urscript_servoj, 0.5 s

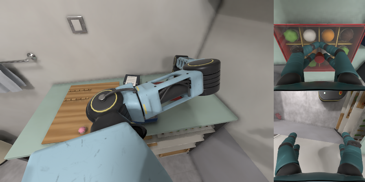R joints 112 47 -97 96 -74 97 140, 485 -204 243, 0 0 -100, 0 100 0, 112, tips 19 -66 131, 19 66 131, -19 66 131, -19 -66 131. L joints 100 -5 116 74 72 69 102, 498 489 60, -1 1 -100, -97 26 1, 0, tips 19 4 129, 19 -5 130, -19 -17 130, -19 18 131. Torso joints 675. Base. Head 70 44. Camera 85 78 559, 25 67 -70, 94 -35 0
servoj([1.9535, 0.8119, -1.6918, 1.6739, -1.2935, 1.7006, 2.4356]) # right
rq_move(0) # right
set_thumb([0.019, -0.066, 0.131]) # right
set_index([0.019, 0.066, 0.131]) # right
set_middle([-0.019, 0.066, 0.131]) # right
set_ring([-0.019, -0.066, 0.131]) # right
servoj([1.7514, -0.0815, 2.0210, 1.2875, 1.2484, 1.2036, 1.7734]) # left
rq_move(255) # left
set_thumb([0.019, 0.004, 0.129]) # left
set_index([0.019, -0.005, 0.130]) # left
set_middle([-0.019, -0.017, 0.130]) # left
set_ring([-0.019, 0.018, 0.131]) # left
set_torso([0.675])
set_base([0.000, 0.000, 0.0000])
set_head([1.2146, 0.7711])

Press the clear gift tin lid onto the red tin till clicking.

servoj([1.9541, 0.8159, -1.6916, 1.6800, -1.2937, 1.6996, 2.4378]) # right
servoj([1.7679, -0.0903, 2.0100, 1.3008, 1.2406, 1.2150, 1.7704]) # left
set_thumb([0.019, -0.014, 0.119]) # left
set_index([0.019, 0.022, 0.111]) # left
set_middle([-0.019, 0.013, 0.115]) # left
set_ring([-0.019, -0.013, 0.114]) # left
set_base([0.000, 0.000, -0.0002])
set_head([1.2122, 0.7714])
